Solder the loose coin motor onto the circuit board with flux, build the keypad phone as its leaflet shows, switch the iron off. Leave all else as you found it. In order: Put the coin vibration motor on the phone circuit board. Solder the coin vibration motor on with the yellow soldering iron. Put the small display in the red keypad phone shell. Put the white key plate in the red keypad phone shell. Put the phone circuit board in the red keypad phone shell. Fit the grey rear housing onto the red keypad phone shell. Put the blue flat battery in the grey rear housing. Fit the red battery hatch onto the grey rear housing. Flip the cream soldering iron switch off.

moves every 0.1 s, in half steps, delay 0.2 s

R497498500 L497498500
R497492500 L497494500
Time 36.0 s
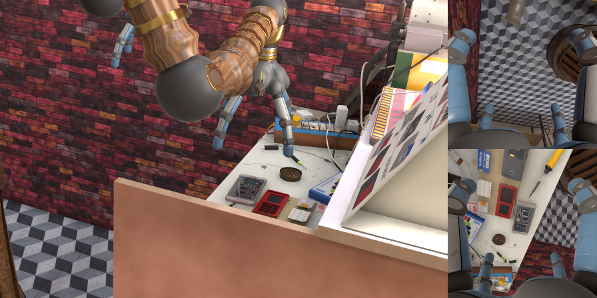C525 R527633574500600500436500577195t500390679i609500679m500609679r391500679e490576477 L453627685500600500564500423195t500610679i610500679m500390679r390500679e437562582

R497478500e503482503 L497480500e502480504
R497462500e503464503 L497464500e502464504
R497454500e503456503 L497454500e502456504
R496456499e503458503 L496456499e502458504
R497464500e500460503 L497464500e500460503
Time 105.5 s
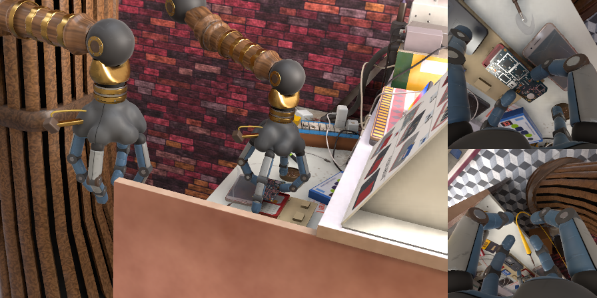C525 R455639507500600500522500598050t500465679i535500678m500534679r466500679e368558563 L542671577498600497407499536045t500533664i616500677m500469663r383500677e479580660

hold
hold
Li507500495m500524484r495500496
Li509500495
Li511500494r492500495
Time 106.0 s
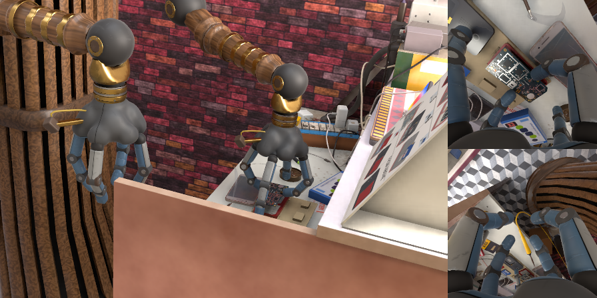C525 R454639507500600500522500598050t500465679i535500678m500534679r466500679e368558563 L543672575499600497407500536045t500533664i615500677m500469663r384500677e479580655

Li512500493r489500494
Li510500494r489500493
Li509500494r491500494
Li508500494r492500494
Li507500494r491500493
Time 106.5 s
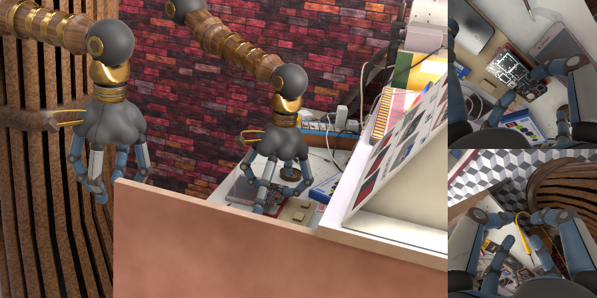C525 R454639507500600500522500598050t500465679i535500678m500534679r466500679e368558563 L543672575499600497407500536045t500533664i632500667m500469663r370500668e479580656

hold
hold
L502514499
L502526499
L503524501
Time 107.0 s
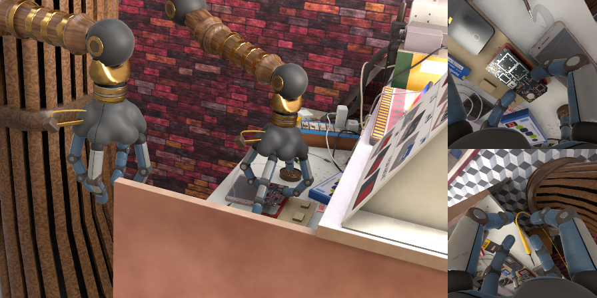C525 R454639507500600500522500598050t500465679i535500678m500534679r466500679e368558563 L543673575499600497407500536045t500533664i640500661m500469663r360500661e479580656

L501516502
hold
hold
hold
hold
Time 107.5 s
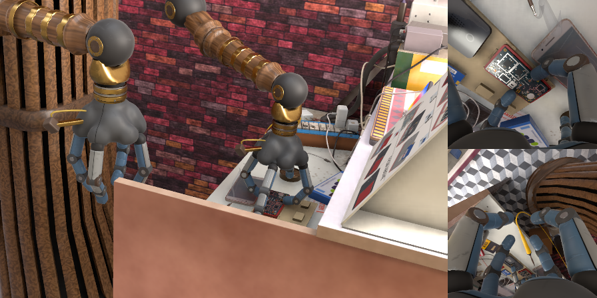C525 R454639507500600500522500598050t500465679i535500678m500534679r466500679e368558563 L543678575499600497407500536045t500533664i640500661m500469663r360500661e479581653

L499500503
hold
hold
L498498501
hold
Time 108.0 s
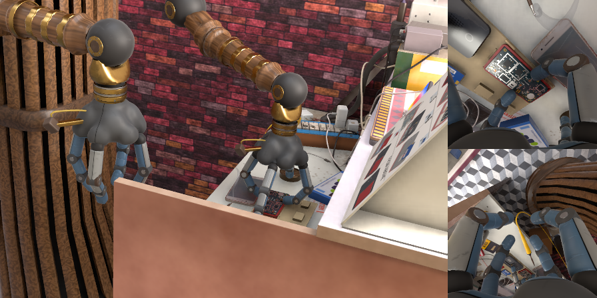C525 R454639507500600500522500598050t500465679i535500678m500534679r466500679e368558563 L543678575499600497407500536045t500533664i640500661m500469663r360500661e479581654

Lt500488492m500519489
Lt500496498m500507497
Lt500501501m500499500
hold
Lt500502503m500497500
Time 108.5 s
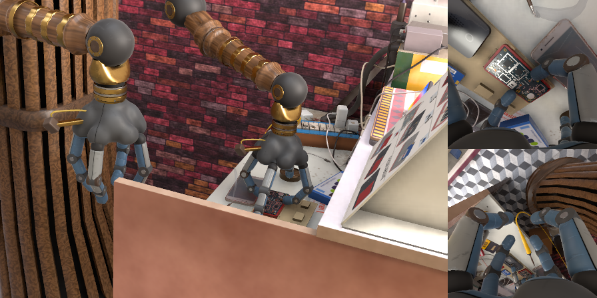C525 R454639507500600500522500598050t500465679i535500678m500534679r466500679e368558563 L543678575499600497407500536045t500533664i640500661m500469663r360500661e479581654

Lt500504505i502500499m500493505r498500499
Lt500504504m500494505
Lt500506504i503500499r498500499
Lt500504501r499500500
Lt500505501r499500500
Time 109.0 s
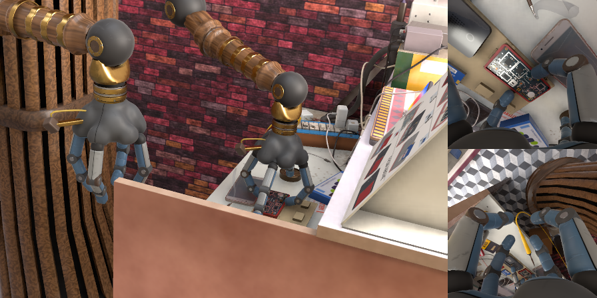C525 R454639507500600500522500598050t500465679i535500678m500534679r466500679e368558563 L543677575498600497407500536052t500534667i642500660m500463668r358500660e479581654

Lt500502498
L498498501t500501497
L498492501t500501498
L497476497t500500502i501500499r499500499
L493466488t500501504i502500499r498500499e505498507
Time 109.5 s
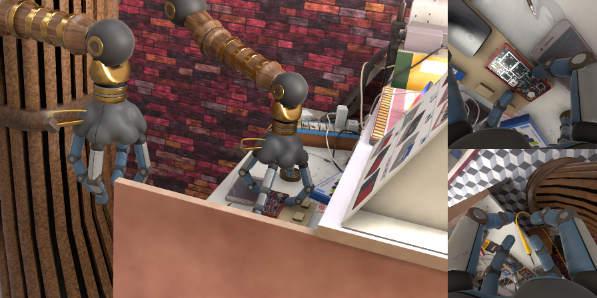C525 R454639507500600500522500598050t500465679i535500678m500534679r466500679e368558563 L543677575498600497407500536055t500536664i643500659m500462668r357500659e479581654

L480474456
L467488425502500499500t500501502i501500499r499500499
L460494402504500498500
L457496394504502498500i501500499
L454498393504502498500i505500496r499500499
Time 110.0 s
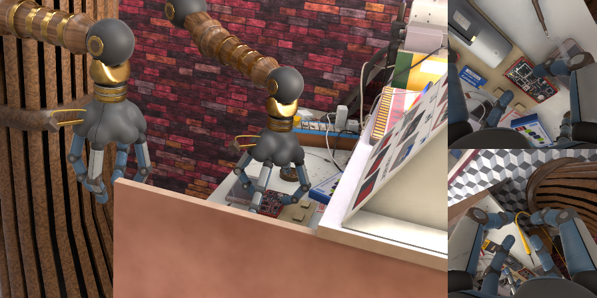C525 R454639507500600500522500598050t500465679i535500678m500534679r466500679e368558563 L538671563499600498407500536056t500538668i644500659m500462668r355500658e480581650

L456498403i505500496
L474496442i502500498
L491498482
hold
Li502500498
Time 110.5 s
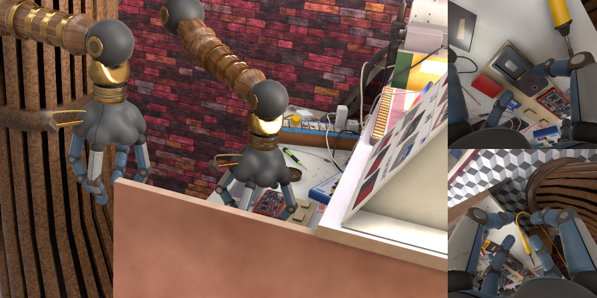C525 R454639507500600500521500598050t500465679i535500678m500534679r466500679e368558563 L529671540500600500407500537056t500538668i646500658m500462668r354500657e479581629

hold
L501498502
hold
L501498502
L501498502
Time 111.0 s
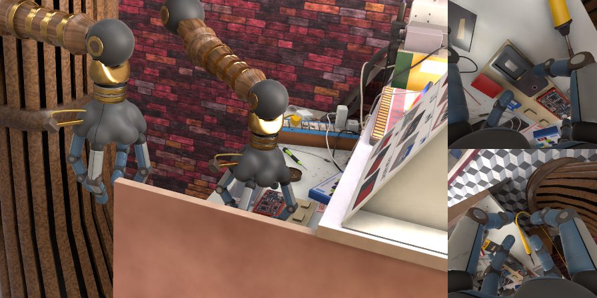C525 R454639507500600500522500598050t500465679i535500678m500534679r466500679e368558563 L529671541500600500407500537056t500538668i644500660m500462668r354500657e479581630

hold
hold
L506502521t500498498i502500498m500503496
L514504540t500491495m500509495
L517504547t500488495m500512495
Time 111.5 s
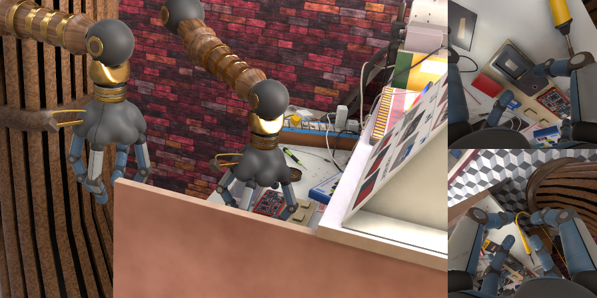C525 R454639507500600500522500598050t500465679i535500678m500534679r466500679e368558563 L529671541500600500407500537056t500538668i644500660m500462668r354500657e479581629

L516504545m500511498
L518504544m500511499
L517506547502500499500t500498500m500510500
L516506545t500498500m500505500
L516506543t500496500m500504500
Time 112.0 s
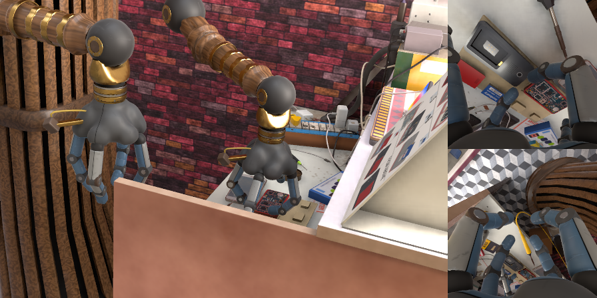C525 R454639507500600500522500598050t500465679i535500678m500534679r466500679e368558563 L535673553500600500407500537029t500526663i643500660m500477663r354500657e479581638

L516504543t500495500
L516504545t500495500e505498534
L516506545t500495500
L515510537t500497498i502500498m500506496r502500502
L511514526t500498500i503500497m500501500r500500501
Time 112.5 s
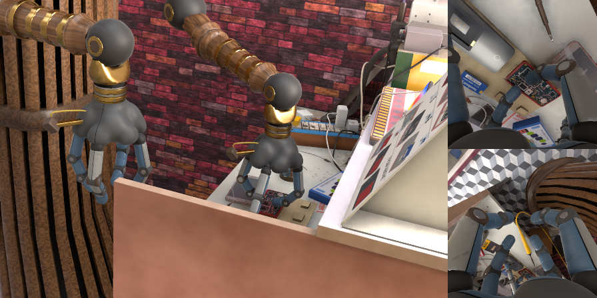C525 R454639507500600500522500598050t500465679i535500678m500534679r466500679e368558563 L539674565500600500407500537017t500519663i643500660m500483663r354500657e480581646

L502518510i504500496
L499516503
L500510500
L499504498
Lm501498501
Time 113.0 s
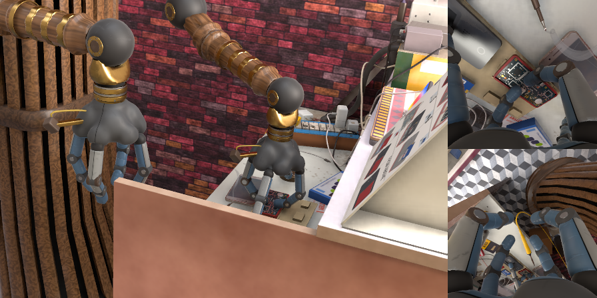C525 R454639507500600500522500598050t500465679i535500678m500534679r466500679e368558563 L541678570500600500407500537013t500517663i642500661m500484662r354500658e480581649

L497502499m501498501
L497502497t500501501
hold
Lm501498502
Lm501497502
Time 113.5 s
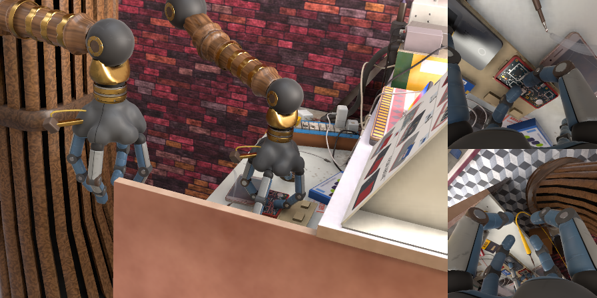C525 R454639507500600500522500598050t500465679i535500678m500534679r466500679e368558563 L541679569500600500407500537012t500516662i642500661m500484662r354500658e480581648

Lt500502502
hold
hold
L497502499
Lt500502502m500497502
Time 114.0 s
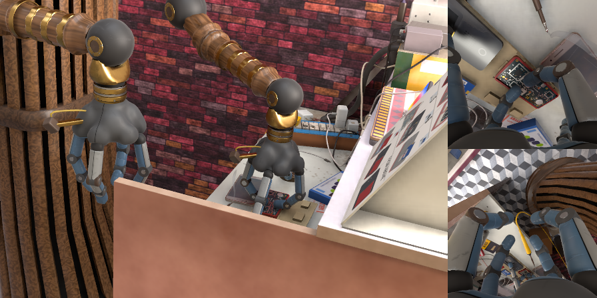C525 R454639507500600500522500598050t500465679i535500678m500534679r466500679e368558563 L541679569500600500407500537013t500516662i642500661m500484662r354500658e480581648

L498500496t500501501m500499501
hold
hold
hold
L498486501t500506500m500493501
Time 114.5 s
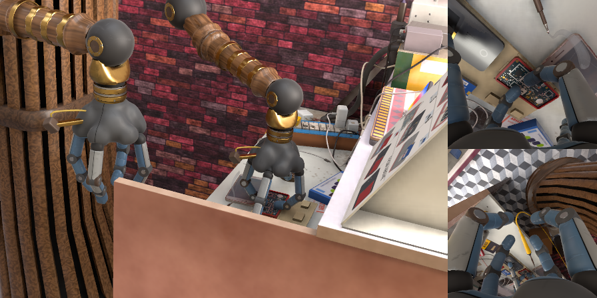C525 R454639507500600500522500598050t500465679i535500678m500534679r466500679e368558563 L541679569500600500407500537014t500517663i642500661m500483663r354500658e480581648

L497472497t500514500m500486501
L492466480t500516500m500484500
L481468460t500513504m500484506
L469478430t500512510m500486511
L460492408
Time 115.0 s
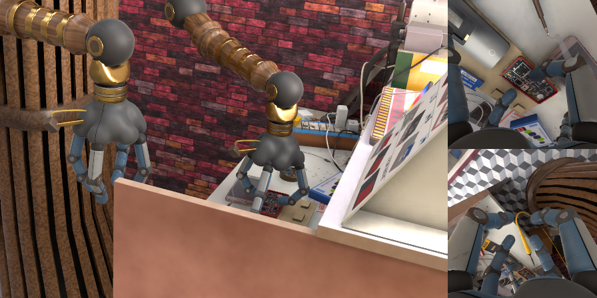C525 R454639507500600500522500598050t500465679i535500678m500534679r466500679e368558563 L540673565500600500407500537043t500532663i642500661m500469663r354500658e480581648

L456498397
L459498404t500502503
L475496443t500501501
L491496484t500499500
L499498503t500499499
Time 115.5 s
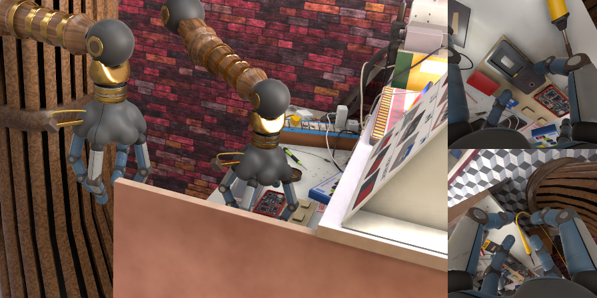C525 R454639507500600500522500598050t500465679i535500678m500534679r466500679e368558563 L529671541500600501407500537065t500542674i642500661m500457674r354500658e479581631

Lt500501500
hold
hold
hold
L498500501
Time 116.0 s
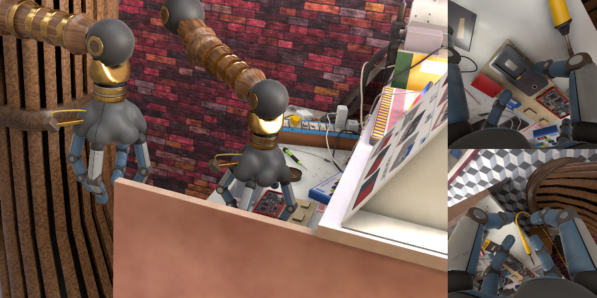C525 R454639507500600500522500598050t500465679i535500678m500534679r466500679e368558563 L529671541500600501407500537065t500542674i642500661m500457674r354500658e479580629

hold
L499500503
hold
hold
L499516498
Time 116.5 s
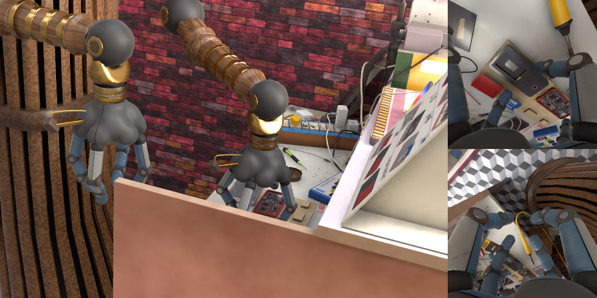C525 R454639507500600500522500598050t500465679i535500678m500534679r466500679e368558563 L529671541500600501407500537065t500542674i642500661m500457674r354500658e479581629

L500530494
L498528496
L499518498
L498508501
hold
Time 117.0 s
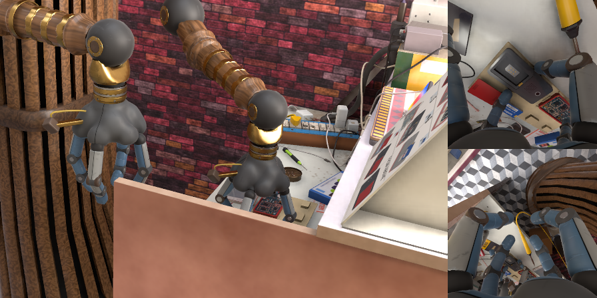C525 R454639507500600500522500598050t500465679i535500678m500534679r466500679e368558563 L529677540500600501407500537065t500542674i642500661m500457674r354500658e479580627

hold
Lt500498497i504500497m500502497
Lt500495494m500505494
L498502501t500495493m500505493
Lt500495493m500505493
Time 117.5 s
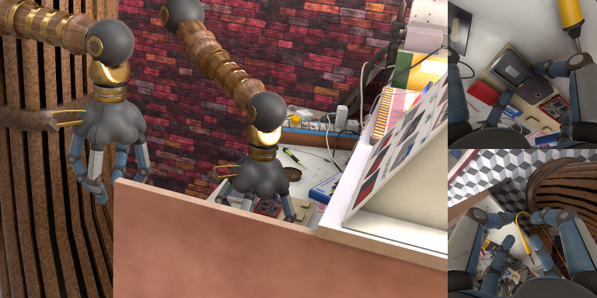C525 R454639507500600500522500598050t500465679i535500678m500534679r466500679e368558563 L529677540500600500407500537062t500541672i644500659m500459672r354500658e479580627

Lt500495498i499500500m500504499
L499498503t500491499i495500504m500515496r505500504
Lt500484495i492500506m500525490r507500506
Lt500482491i492500506m500528485r508500506
Lt500480488i492500506m500527483r508500506
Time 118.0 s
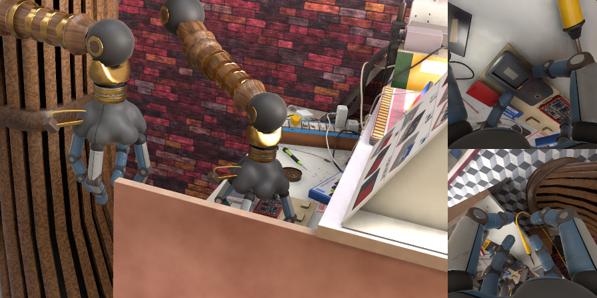C525 R454639507500600500522500598050t500465679i535500678m500534679r466500679e368558563 L529678540500600501407500537055t500537669i643500660m500463668r357500660e479580626

Lt500480487i492500505r508500506
Li492500505m500526484r508500505
Li492500505r508500505
L499494503i493500504r508500505
L498484501i493500504r508500505
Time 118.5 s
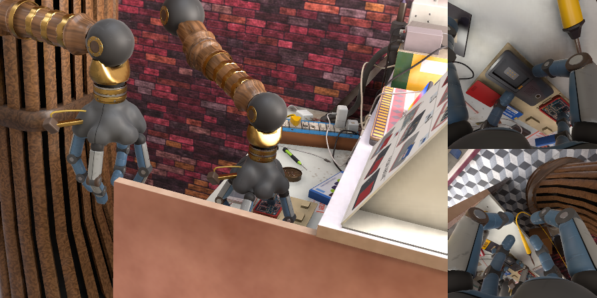C525 R454639507500600500522500598050t500465679i535500678m500534679r466500679e368558563 L529678540500600501407500537053t500537669i630500669m500464668r369500669e479580626

L500474504i494500504r508500505
L508468525i495500503r508500504
L518468549i494500503
L528480573i494500503
L534494590r503500501
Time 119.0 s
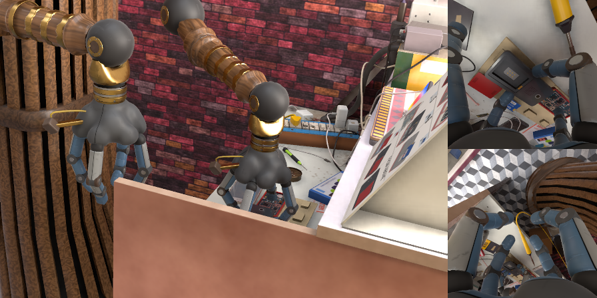C525 R454639507500600500522500598050t500465679i535500678m500534679r466500679e368558563 L530672543500600500407500537053t500536669i621500674m500464668r380500675e479581630

L537500597e506500573
L535500596
L531506580
L523514562
L512510534
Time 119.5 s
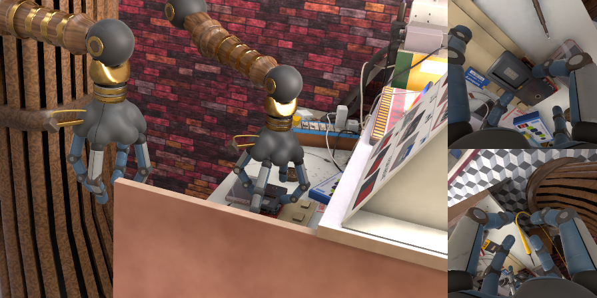C525 R454639507500600500522500598050t500465679i535500678m500534679r466500679e368558563 L540670567500600500407500537053t500536669i616500677m500464668r384500677e480581648

hold
hold
hold
hold
Li507500496r493500496
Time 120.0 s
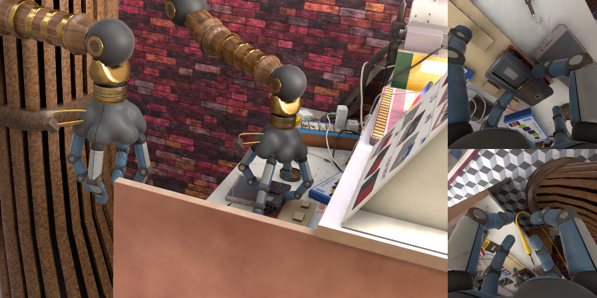C525 R454639507500600500522500598050t500465679i535500678m500534679r466500679e368558563 L542672573500600500407500537053t500536668i616500677m500464668r384500677e480580653

Li508500495r492500495
Li510500494r491500494
Li510500494r490500494
Li510500493r489500493
Li510500493r489500493
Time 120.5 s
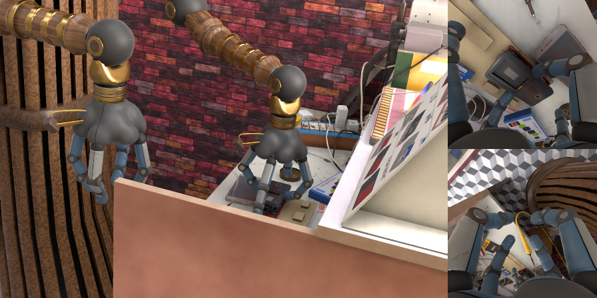C525 R454639507500600500522500598050t500465679i535500678m500534679r466500679e368558563 L542672573500600500407500537053t500536668i625500672m500464668r376500672e480581653

Li509500493r491500493
Li508500494r493500494
hold
hold
L500514504
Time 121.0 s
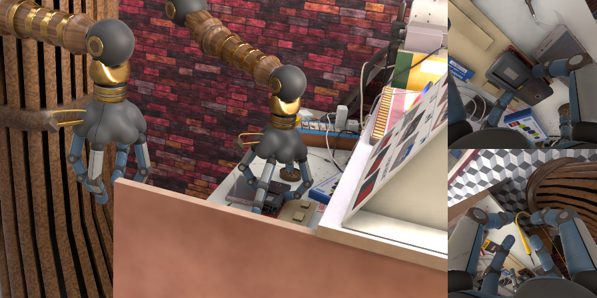C525 R454639507500600500522500598050t500465679i535500678m500534679r466500679e368558563 L542672573500600500407500537053t500536668i638500662m500464668r362500662e480581653

L499526507502500499500
L498524505
L498514501501500497500
L498506501
hold
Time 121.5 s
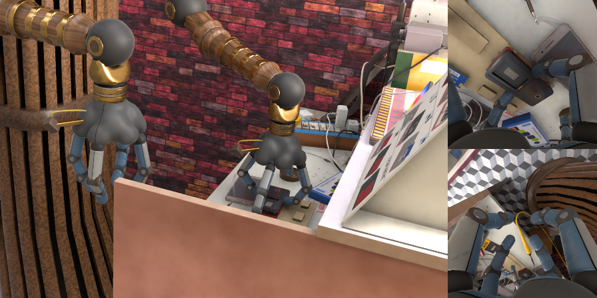C525 R454639507500600500522500598050t500465679i535500678m500534679r466500679e368558563 L542677573500600501407500537053t500536668i640500661m500464668r361500661e480581652

hold
Lt500490495m500514493
Lt500500501m500501500r500499500
Lt500501501m500500502r500499500
Lt500501502m500499503r500501500
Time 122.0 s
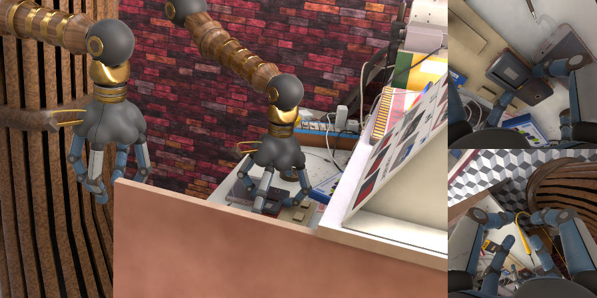C525 R454639507500600500522500598050t500465679i535500678m500534679r466500679e368558563 L542677573501600502407500537054t500537669i640500661m500463668r361500661e480581652

Lt500502503m500499504r500501500
Lt500502504m500498504
Lt500503505m500497505
L500500500i502500499m500498503r498500499
Lt500502502i503500499m500498502r497500499
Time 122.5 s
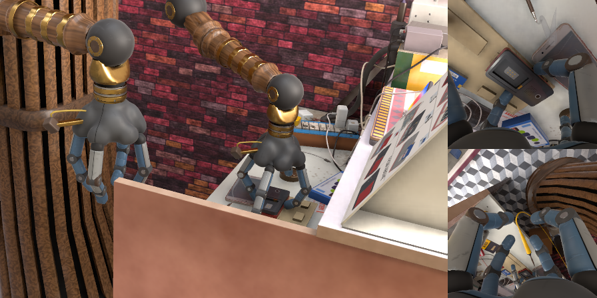C525 R454639507500600500522500598050t500465679i535500678m500534679r466500679e368558563 L542677573501600502407500537061t500541674i640500661m500460673r361500661e480581652

Lt500503501m500497501
Lm500497501
Lt500504500
L498500501m500496501
L499496503t500503501
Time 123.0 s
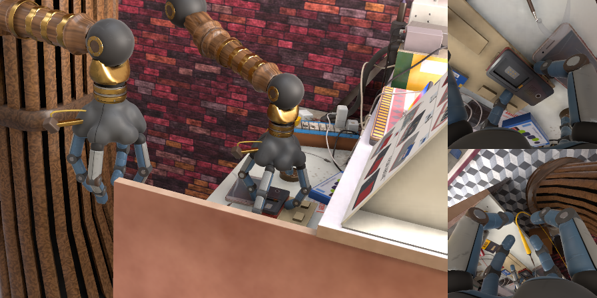C525 R454639507500600500522500598050t500465679i535500678m500534679r466500679e368558563 L542677573501600502407500537062t500541676i643500659m500460675r358500660e480581652

L499484503t500500501
L498468501t500499500i501500499m500499500r499500499
L498470501i502500499r498500498
L498486501t500499499r497500498
Li501500499r499500500
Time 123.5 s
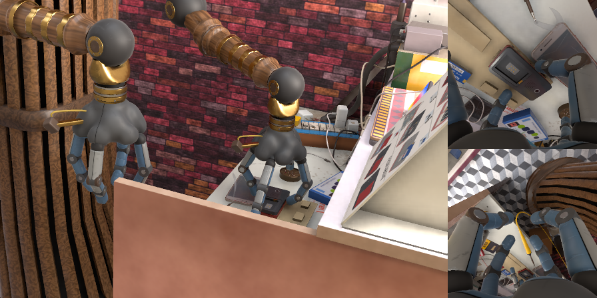C525 R454639507500600500522500598050t500465679i535500678m500534679r466500679e368558563 L542672573501600501407501537068t500544676i644500659m500456676r358500660e480581653

Lr499500500
Lr499500500
Lt500495494i501500499m500506493
L499502503t500491489m500512487
L500504504t500489489m500512489
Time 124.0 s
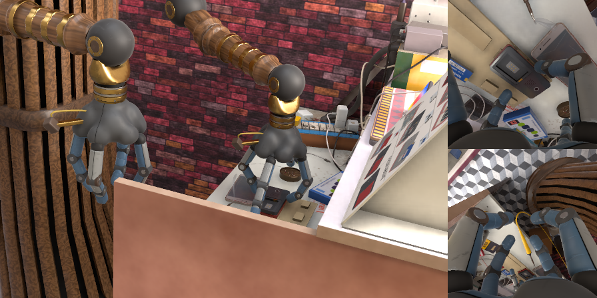C525 R454639507500600500522500598050t500465679i535500678m500534679r466500679e368558563 L542672573501600502407500537067t500543675i645500658m500457675r354500658e480580653

L502504504498500501500t500490493m500510494
L502502504m500509498
L500502504m500507499
L499504503t500497500m500505500
L499504503t500495500m500505500
